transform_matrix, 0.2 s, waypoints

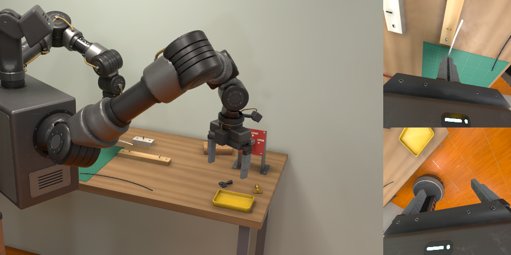R 438 -436 216, 0 0 -100, 0 -100 0, 110. L 498 179 75, 0 0 -100, -88 -47 0, 3. Base. Camera -545 -1274 860, 65 65 -38, 72 -69 5
right matrix: 1.000 0.000 0.000 0.438 0.000 -1.000 0.001 -0.436 0.000 -0.001 -1.000 0.216; gripper: 0.110
left matrix: 0.475 -0.880 0.002 0.498 -0.880 -0.475 0.001 0.179 0.000 -0.002 -1.000 0.075; gripper: 0.003
base: 0.000 0.000 0.000

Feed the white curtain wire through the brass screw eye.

right matrix: 1.000 0.000 0.000 0.438 0.000 -1.000 0.000 -0.436 0.000 0.000 -1.000 0.216
left matrix: 0.499 -0.867 0.002 0.496 -0.867 -0.499 0.003 0.209 -0.002 -0.004 -1.000 0.066; gripper: 0.000
